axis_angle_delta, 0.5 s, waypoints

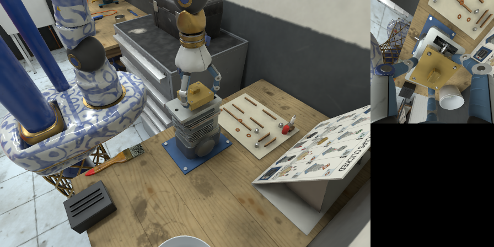R 260 -303 253, 1 -2 -100, 0 -100 2, 80, tips 0 -40 146, 46 25 147, -45 24 146. Base. Camera -11 -678 622, 36 58 -73, 82 -57 -4

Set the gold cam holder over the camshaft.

position: 0.0 0.0 -1.0; rotation: 0.66 0.40 0.64 0.8; gripper: 6.4; thumb: 0.0 0.5 -0.1; index: -3.8 -0.9 -0.9; middle: 3.8 -0.9 -1.0
base: 0.0 0.0 0.0
